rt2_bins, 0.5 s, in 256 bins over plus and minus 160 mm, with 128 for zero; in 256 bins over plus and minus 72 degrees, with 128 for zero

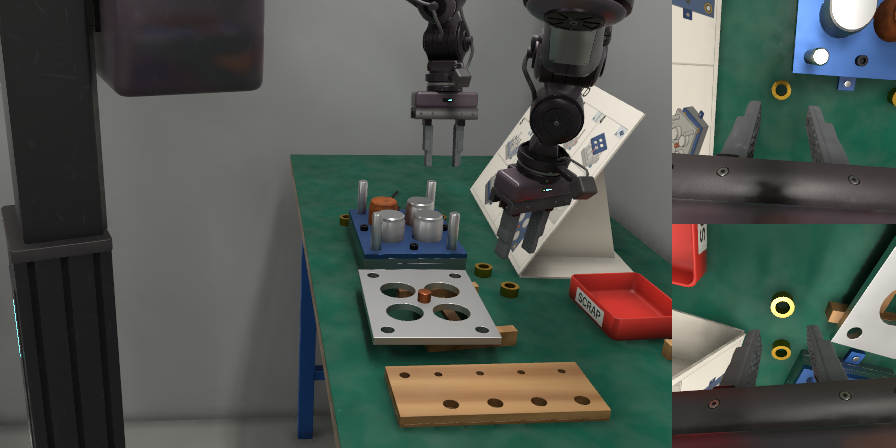R 497 -163 79, -1 20 -98, -100 -4 0, 40. L 563 134 120, -6 -18 -98, -93 36 -1, 40. Base. Camera -191 -940 488, 42 83 -36, 90 -44 4

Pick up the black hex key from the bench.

0 117 159 169 120 127 143 185 127 211 143 141 122 97 185 128 128 128
